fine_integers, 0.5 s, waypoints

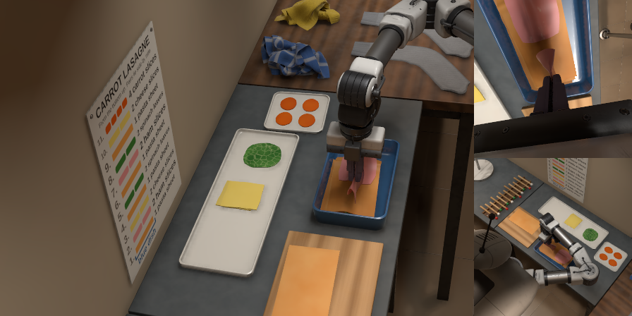R 596 84 897, 1 -2 -100, -100 0 -1, 3. Base. Camera 403 1284 1980, 27 -72 -64, -96 -28 -9
59605,8447,89665,22122,-22183,247,311,0,0,0

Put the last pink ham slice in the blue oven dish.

58666,7879,88882,22106,-22137,200,257,0,2,0
